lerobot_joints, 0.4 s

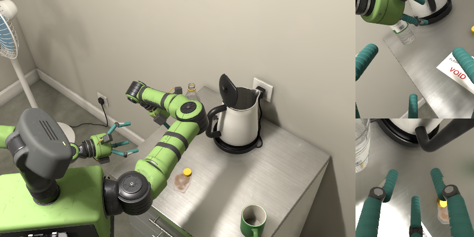R joints 93 42 -108 89 70 -115 -100, 473 -383 103, -20 -70 -69, -50 -53 68, 52. L joints 84 16 -118 109 142 30 120, 431 -187 113, 33 -92 -21, -94 -34 0, 102. Torso joints 745. Camera -536 -324 1340, 65 -2 -76, -8 -100 -4
{"right_j1.pos": 92.9, "right_j2.pos": 42.3, "right_j3.pos": -108.2, "right_j4.pos": 89.2, "right_j5.pos": 70.2, "right_j6.pos": -115.1, "right_j7.pos": -100.0, "right_grip.pos": 51, "left_j1.pos": 83.7, "left_j2.pos": 16.3, "left_j3.pos": -117.6, "left_j4.pos": 109.4, "left_j5.pos": 142.5, "left_j6.pos": 29.7, "left_j7.pos": 120.2, "left_grip.pos": 100, "t1.pos": 745.3}

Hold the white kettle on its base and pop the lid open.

{"right_j1.pos": 106.9, "right_j2.pos": 32.8, "right_j3.pos": -133.1, "right_j4.pos": 83.4, "right_j5.pos": 82.5, "right_j6.pos": -116.0, "right_j7.pos": -89.9, "right_grip.pos": 51, "left_j1.pos": 83.9, "left_j2.pos": 16.3, "left_j3.pos": -117.6, "left_j4.pos": 109.5, "left_j5.pos": 142.8, "left_j6.pos": 29.7, "left_j7.pos": 120.2, "left_grip.pos": 100, "t1.pos": 744.1}
